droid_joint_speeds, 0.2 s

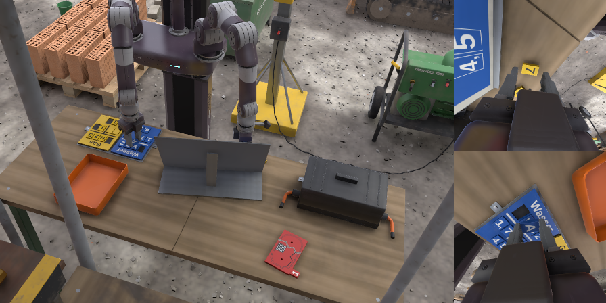R joints -27 50 25 83 -1 23 -39, 433 1 65, -1 -1 -100, 92 -38 0, 37. L joints 45 43 35 93 0 10 -115, 308 436 44, -1 -1 -100, -94 -34 1, 50. Torso joints 842. Base. Camera 1566 722 1270, -69 -20 -69, -31 95 5

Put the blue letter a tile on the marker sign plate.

[-0.19, 0.07, 0.05, -0.02, 0.04, -0.14, -0.95, 0.73, 0.00, 0.00, 0.00, 0.00, 0.00, 0.00, 0.00, 0.47, 0.000, 0.000, 0.000, 0.00]
